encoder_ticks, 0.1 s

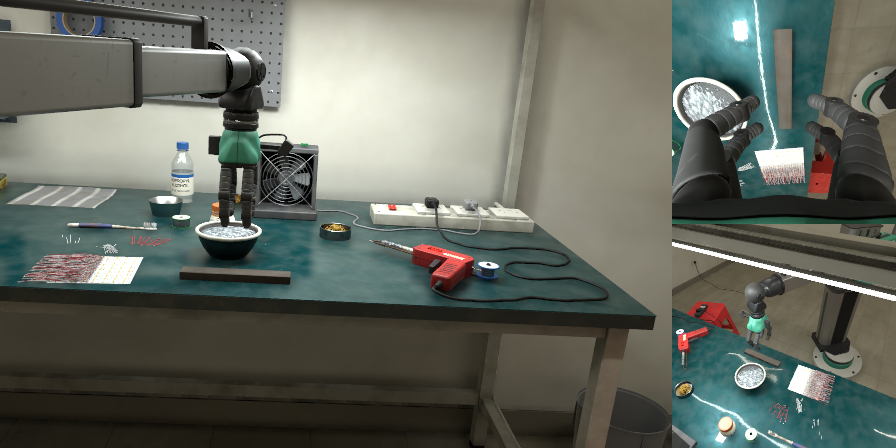R joints 68 193 193 0 -90 157, 370 -805 122, 0 0 -100, -70 71 0, 52, tips 18 -34 146, 18 34 147, -18 34 147, -18 -34 147. Torso joints 788. Camera -467 -113 411, 64 -72 -26, -74 -67 7
2826,193,193,2050,1025,3833,52,18,-34,146,18,34,147,-18,34,147,-18,-34,147,788

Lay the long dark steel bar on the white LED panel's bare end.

2826,193,193,2050,1026,3833,53,18,-34,146,18,35,147,-18,35,147,-18,-35,147,760
